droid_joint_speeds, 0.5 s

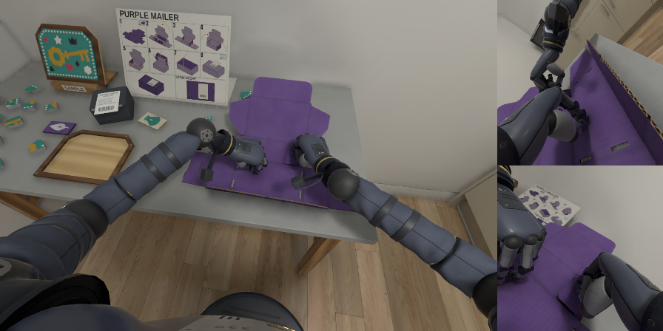R joints 35 34 -63 99 -8 -32 68, 591 -38 49, 44 34 -83, 79 29 54, 0, tips 22 44 81, 17 48 125, 6 44 75, -10 40 66, -23 39 60. L joints 31 30 -41 94 70 -61 -56, 522 70 18, 22 -13 -97, -9 98 -16, 0, tips 14 -41 121, 24 -47 124, 6 -50 125, -10 -41 60, -22 -40 55. Torso joints 700. Base. Camera 119 13 602, 58 11 -81, 19 -98 0

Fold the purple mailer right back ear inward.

[-0.14, 0.20, 0.19, 0.46, 0.26, -0.54, 0.26, 1.00, 0.000, 0.000, 0.000, -0.001, -0.002, -0.001, 0.000, 0.000, 0.000, 0.000, 0.000, 0.000, 0.000, 0.000, 0.000, 0.00, 0.00, 0.00, 0.00, 0.00, 0.00, 0.00, 0.99, 0.000, 0.000, 0.000, 0.000, 0.000, 0.000, 0.000, 0.000, 0.000, 0.000, 0.000, 0.000, 0.000, 0.000, 0.000, 0.000, 0.000, 0.000, 0.000]
